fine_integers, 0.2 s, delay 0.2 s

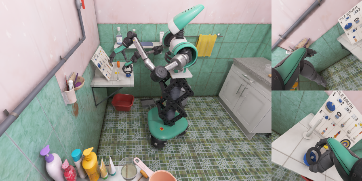R 485 -177 890, 1 0 -100, 100 -1 1, 66, tips 15 4 124, 24 85 125, 6 86 125, -10 42 57, -21 41 52. L 538 203 1195, 0 0 -100, -100 0 0, 96, tips 15 12 123, 21 -106 124, 4 -106 125, -13 -107 122, -28 -104 102. Base. Camera 435 1240 1660, -2 -81 -59, -100 2 1
48517,-17728,88969,22283,22066,65,6609,1493,443,12445,2403,8523,12518,630,8579,12520,-1018,4218,5735,-2142,4143,5209,53776,20319,119516,22192,-22193,-30,9600,1511,1201,12308,2107,-10567,12423,401,-10620,12530,-1251,-10691,12154,-2811,-10438,10221,0,0,0

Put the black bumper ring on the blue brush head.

48373,-17903,87326,22240,22023,-357,5116,1551,1343,12477,2309,8113,12514,631,8223,12484,-1029,4240,5705,-2085,4106,5238,53772,20328,119510,22193,-22191,-31,9600,1511,1201,12308,2107,-10567,12423,401,-10620,12530,-1251,-10691,12154,-2811,-10438,10221,-17,-16,0
